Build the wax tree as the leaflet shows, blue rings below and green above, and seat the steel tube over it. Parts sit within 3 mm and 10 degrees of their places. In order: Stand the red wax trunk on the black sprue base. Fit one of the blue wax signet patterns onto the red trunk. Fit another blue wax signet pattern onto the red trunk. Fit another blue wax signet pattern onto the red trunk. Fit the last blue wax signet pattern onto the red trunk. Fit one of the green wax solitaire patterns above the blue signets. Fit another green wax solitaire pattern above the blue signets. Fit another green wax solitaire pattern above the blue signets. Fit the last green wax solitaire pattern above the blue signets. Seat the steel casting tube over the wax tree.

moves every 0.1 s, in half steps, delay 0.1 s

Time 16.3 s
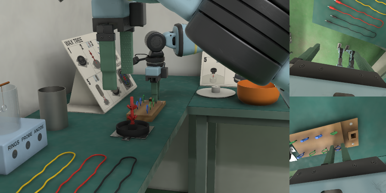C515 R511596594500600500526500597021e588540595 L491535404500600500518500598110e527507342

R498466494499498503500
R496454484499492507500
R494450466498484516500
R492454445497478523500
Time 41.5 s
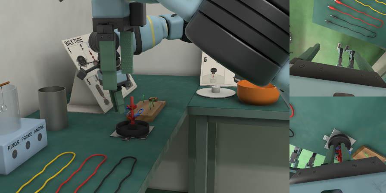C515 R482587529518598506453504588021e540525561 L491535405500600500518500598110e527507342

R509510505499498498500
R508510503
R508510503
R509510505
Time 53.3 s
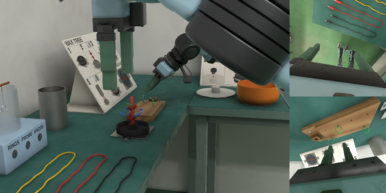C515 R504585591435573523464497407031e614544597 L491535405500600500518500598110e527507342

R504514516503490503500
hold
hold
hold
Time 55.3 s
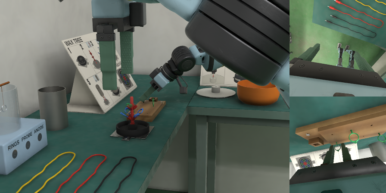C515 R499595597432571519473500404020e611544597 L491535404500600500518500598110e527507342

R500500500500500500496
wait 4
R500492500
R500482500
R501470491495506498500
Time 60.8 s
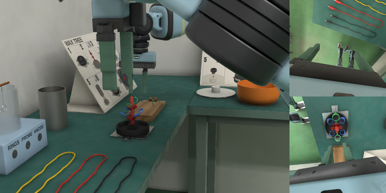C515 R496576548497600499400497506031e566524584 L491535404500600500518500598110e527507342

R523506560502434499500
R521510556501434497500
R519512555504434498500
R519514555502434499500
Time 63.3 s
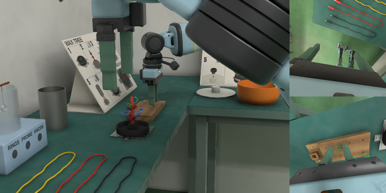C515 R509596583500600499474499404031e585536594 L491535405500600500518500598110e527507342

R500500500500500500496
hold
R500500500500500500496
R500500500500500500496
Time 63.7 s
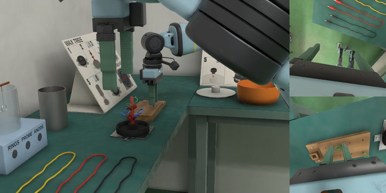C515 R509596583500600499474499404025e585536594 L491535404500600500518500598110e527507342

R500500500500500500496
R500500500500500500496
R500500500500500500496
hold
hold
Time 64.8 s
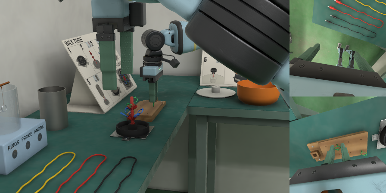C515 R509591581498600500474500404020e586535594 L491535405500600500518500598110e527507342

R489460427505500528500
R488462410507500538500e523490503
R489466401510498544500
R490470398508498546500
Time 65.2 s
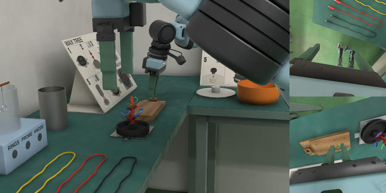C515 R507583567478597505474499404020e589534595 L491535405500600500518500598110e527507342

R489474401508498544500
R488478403509498542500
R487484406507500538500e456484488
R483492418505500533500
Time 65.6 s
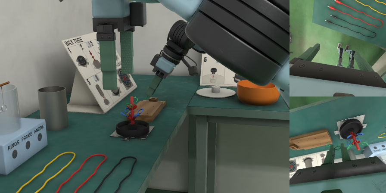C515 R504577543444582512475497403020e584532594 L491535405500600500518500598110e527507342

R482498436504500524500
R485506463504498514500
R489506485502498506500
R496504495501500502500
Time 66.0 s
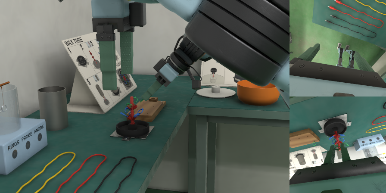C515 R501576532432572514476496403020e576531591 L491535404500600500518500598110e527507342

hold
hold
hold
R497502503498500501500
R495504504498498501500
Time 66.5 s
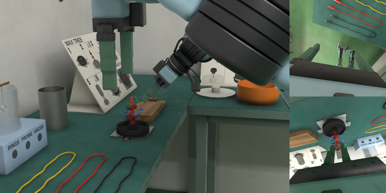C515 R501577531431571514476496403020e575531590 L491535405500600500518500598110e527507342

R493508505497498499500
R491510504497498499500
R491510504
R491510504
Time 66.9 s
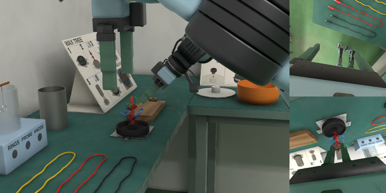C515 R499578532431572512478494403020e576533591 L491535405500600500518500598110e527507342

R490510502
R492510501
R493508503
R494506502
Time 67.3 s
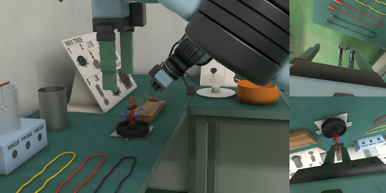C515 R497581533431572511478494403020e576534591 L491535404500600500518500598110e527507342

hold
hold
hold
R498502501500500500511
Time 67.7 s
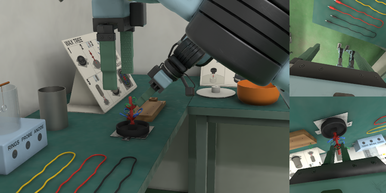C515 R496581533431571511478494403020e575534591 L491535404500600500518500598110e527507342

hold
hold
hold
R504496500
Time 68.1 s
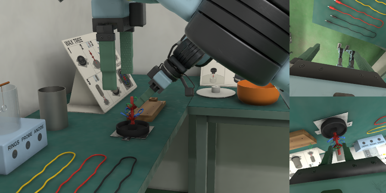C515 R496581533431571511478494403031e575534591 L491535405500600500518500598110e527507342

R512490502
R521482513
R532476534502502499500
R532484560
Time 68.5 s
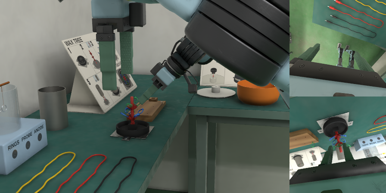C515 R501578536431571512477495403031e581534593 L491535404500600500518500598110e527507342

R521498582504502500500
R506516593504504500500
R492530590504504500500
R482538577504502500500
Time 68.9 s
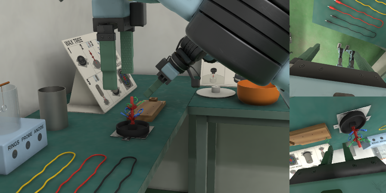C515 R502580555431571516475498403031e598539597 L491535405500600500518500598110e527507342

R474542563504502498500
R476534540502502499500
R482522520e489498500
R490512508e493494499
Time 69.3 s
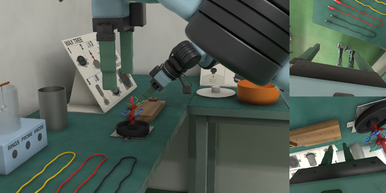C515 R497588565432571518474499403031e598541597 L491535405500600500518500598110e527507342

hold
hold
hold
R492508501
R484516504503502501500
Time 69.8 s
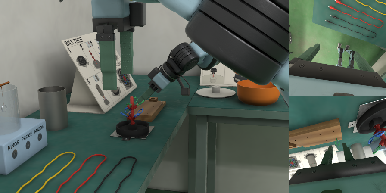C515 R497588565432571518474499403031e598540597 L491535405500600500518500598110e527507342

R477522507
R475524508
R479522507
R484516504
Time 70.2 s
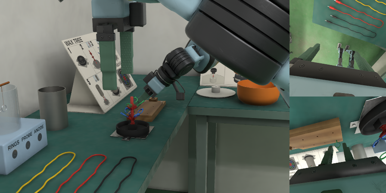C515 R492593567432571519473500404031e593541596 L491535404500600500518500598110e527507342

R493510503
hold
hold
R500498500500500500496
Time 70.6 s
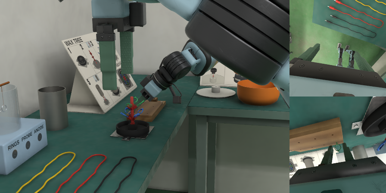C515 R490595567432570519473500404031e592541596 L491535404500600500518500598110e527507342

hold
R500500500500500500496
hold
R500500500500500500496
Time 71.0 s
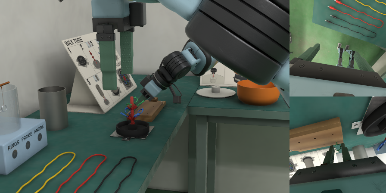C515 R490595567432570519473500404023e592541596 L491535404500600500518500598110e527507342

hold
R500500500500500500496
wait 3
R500494500
R499484498499500498500
R497472493498500494500
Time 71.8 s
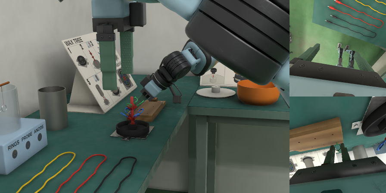C515 R490594567432570519473500404020e592541596 L491535405500600500518500598110e527507342

R495464483495500489500
R486458467493502477500
R479458450489502463500e420452475 Le502500499
R472460438484502452500
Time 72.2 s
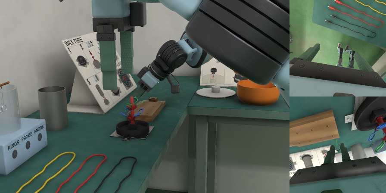C515 R488586562442580516473499404020e582534593 L491535405500600500518500598110e527507342

R471464434482502447500
R469468431481502445500
R473474429482502447500
R483484438487502458500
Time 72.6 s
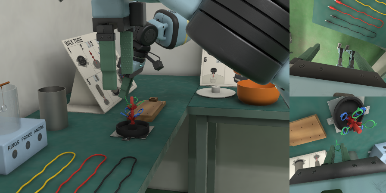C515 R483579549473596506471498404020e564527584 L491535405500600500518500598110e527507342

R491494452490502472500e442488450
R498502470493500483500
R505504485496500491500
R504504494
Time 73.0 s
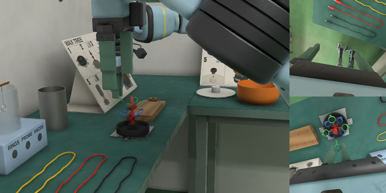C515 R481577538498600498471498404020e550524573 L491535404500600500518500598110e527507342

hold
hold
hold
R502502499
R506504498499498498500
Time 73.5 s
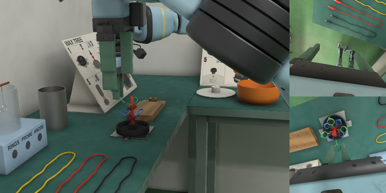C515 R481578537499600498470497405020e550524572 L491535404500600500518500598110e527507342

R507506495
R508508494498498501500
R509510496
R510510498
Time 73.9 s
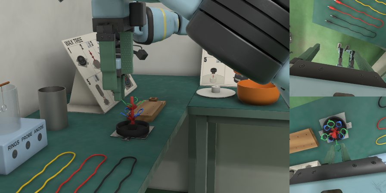C515 R483579536499600497472497404020e551525574 L491535404500600500518500598110e527507342

R510510498
R512510497
R509510496
R506506498
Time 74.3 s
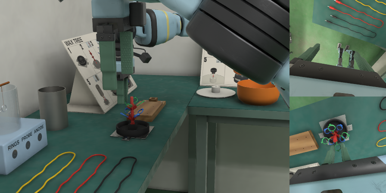C515 R485581536499600497472497404020e552526575 L491535404500600500518500598110e527507342

R504506498499500498500
hold
hold
R502504499500500500511
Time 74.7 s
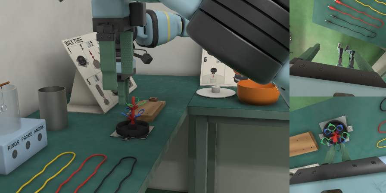C515 R485581535499600497472497404020e552526575 L491535404500600500518500598110e527507342

hold
hold
hold
R498494501
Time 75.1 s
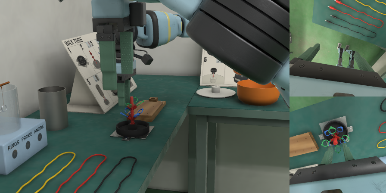C515 R485582535499600497472497404031e552526575 L491535405500600500518500598110e527507342

R494488502
R481478506502500506540
R462470512505500511540
R442466518506500519540e487484484
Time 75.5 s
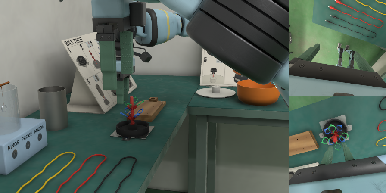C515 R482579536496600498472497404041e551525574 L491535405500600500518500598110e527507342

R425468523509500527540e485480480
R413470525511500532540
R409472525513498536533
R408474528512498540500
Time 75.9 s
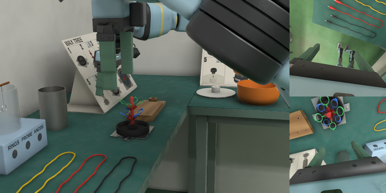C515 R466572541477597504472497404098e548522570 L491535404500600500518500598110e527507342

R404476529513500542500
R404478529513500542500e485502485
R402480525515498541500
R407484526514500540500
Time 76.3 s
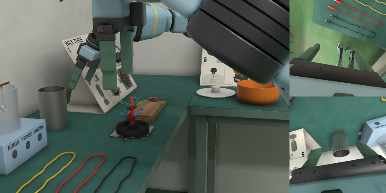C515 R445567547449585513473498404110e544524566 L491535405500600500518500598110e527507342

R414494523510500535500
R422496521509498531500
R434502519508498525500
R451504512507500517500
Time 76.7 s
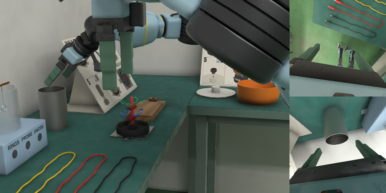C515 R428565552432571518474499403110e540527562 L491535405500600500518500598110e527507342

R471504508504500509500
R486502504
hold
R497500499501500502500
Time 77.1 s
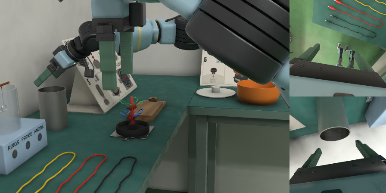C515 R421566554427565520474500403110e537530558 L491535405500600500518500598110e527507342

hold
R500502500
R500506500
R500516500e498500501
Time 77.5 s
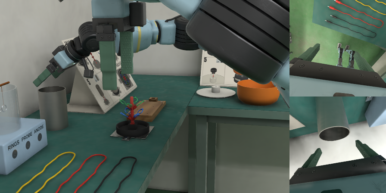C515 R421566554426564520474500403110e537531558 L491535404500600500518500598110e527507342

R498528501
R498538501498500501500
R500546500
R500544500
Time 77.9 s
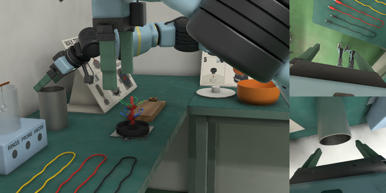C515 R421573554426564520474499403110e536534558 L491535404500600500518500598110e527506342

R500540500
R500530500
R500518500
hold
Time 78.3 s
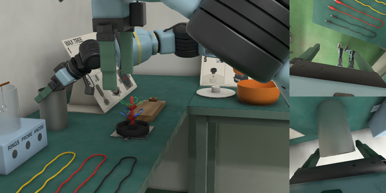C515 R421580554426564520474499403110e536537558 L491535404500600500518500598110e527506342

hold
R500500500500500500460
R500500500500500500460
R500500500500500500460
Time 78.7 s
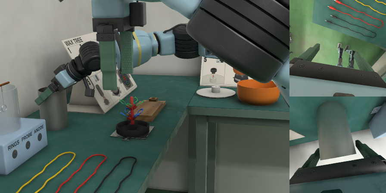C515 R421581554426564520474499404101e536537558 L491535404500600500518500598110e527506342

R500500500500500500460
R500500500500500500490
R500500500500500500490
R500500500500500500490
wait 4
R502494499
R506488498
R519478494
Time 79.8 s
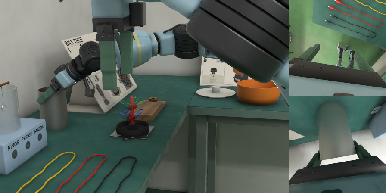C515 R421581554426564520474499404089e536537558 L491535405500600500518500598110e527506342

R535466490e526468530 Le501500502
R555462486
R568458481
R568454482
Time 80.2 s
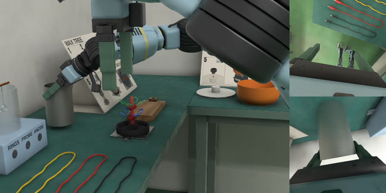C515 R430575551426564520474500404089e544530567 L491535405500600500518500598110e527506342

R566456481
R565454479
R565450479500500500500
R564448482e538470523
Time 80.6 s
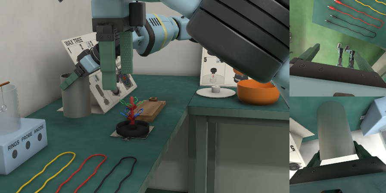C515 R443567548426564520474500403089e551526574 L491535405500600500518500598110e527506342

R564450482e540470522
R563450480e536476520
R565448479e536478518
R566454481e535480516
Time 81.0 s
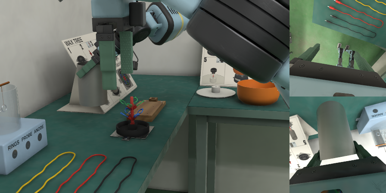C515 R459556543426564520474500403089e561520580 L491535405500600500518500598110e527507342

R567458479
R571466477e529502518
R573474478
R568486481
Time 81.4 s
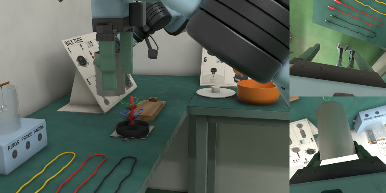C515 R474548539426564520474500403089e568519584 L491535405500600500518500598110e527506342

R560494482498500501500e521510513
R541500485e511516511
R525500492e502516506
Re501504502
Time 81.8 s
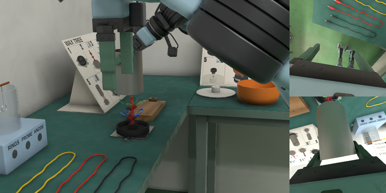C515 R485548536426564520474500403089e571521586 L491535405500600500518500598110e527507342

R504498498
hold
hold
R502498499
R503500501
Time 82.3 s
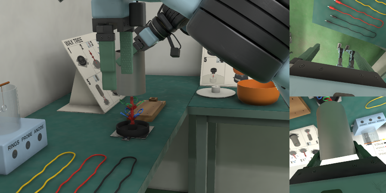C515 R486548535426564520474500403089e571521586 L491535405500600500518500598110e527506342

R503504501
R503506501
R502510499
R502514499
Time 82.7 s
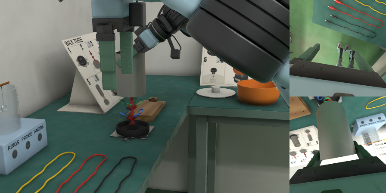C515 R486550536426564520474500403089e571522587 L491535405500600500518500598110e527506342

R502518499
R502518499
R502520499
R502524499
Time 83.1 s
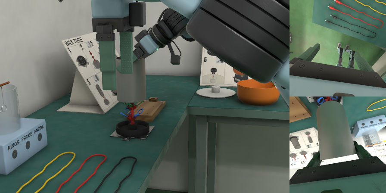C515 R486554536426564520474499403089e571525587 L491535405500600500518500598110e527506342

R502530499
R502534499502500499500
R502536499
R502536499
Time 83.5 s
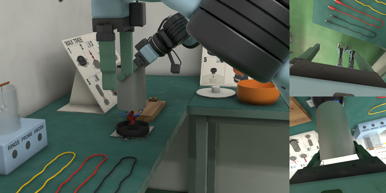C515 R486561536426564520474500404089e571527588 L491535405500600500518500598110e527506342

R502536499
R504536498
R504532498
R502528499
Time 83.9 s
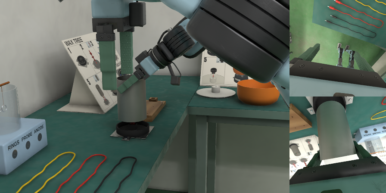C515 R486570536426564520474500404089e570532588 L491535405500600500518500598110e527506342

R502522499e497506499
R502518499e501502502
R501514497e498506501
R502516499e497506499
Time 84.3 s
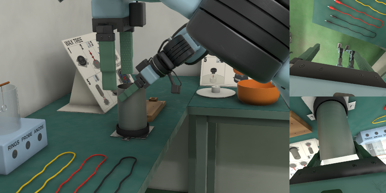C515 R486576536426564520474500404089e569534588 L491535405500600500518500598110e527507342

R502512499e501500502
R502508499
hold
hold
